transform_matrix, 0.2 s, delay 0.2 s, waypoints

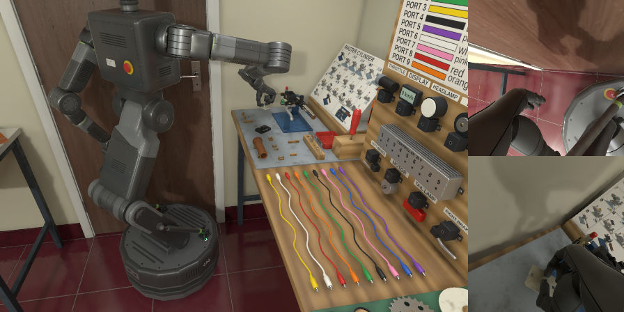R 502 -261 873, 1 0 -100, 93 -36 1, 3, tips 17 33 107, 19 57 108, 7 44 63, -10 42 56, -21 42 51. L -71 258 531, -11 -55 -83, 5 -84 54, 96, tips 15 12 123, 21 -106 124, 4 -106 125, -13 -107 122, -28 -104 102. Base. Camera -740 -973 1484, 68 50 -54, 59 -81 0
right matrix: 0.363 0.932 0.006 0.502 0.932 -0.363 -0.004 -0.261 -0.002 0.007 -1.000 0.873; gripper: 0.003; thumb: 0.017 0.033 0.107; index: 0.019 0.057 0.108; middle: 0.007 0.044 0.063; ring: -0.010 0.042 0.056; little: -0.021 0.042 0.051
left matrix: 0.993 0.052 -0.108 -0.071 -0.016 -0.837 -0.547 0.258 -0.119 0.545 -0.830 0.531; gripper: 0.096; thumb: 0.015 0.012 0.123; index: 0.021 -0.106 0.124; middle: 0.004 -0.106 0.125; ring: -0.013 -0.107 0.122; little: -0.028 -0.104 0.102
base: 0.000 0.000 0.000

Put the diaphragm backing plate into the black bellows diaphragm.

right matrix: 0.544 0.839 0.000 0.502 0.839 -0.544 -0.005 -0.299 -0.004 0.003 -1.000 0.952; gripper: 0.000; thumb: 0.018 0.038 0.104; index: 0.020 0.052 0.106
left matrix: 0.993 0.052 -0.108 -0.071 -0.016 -0.837 -0.547 0.258 -0.119 0.544 -0.830 0.531
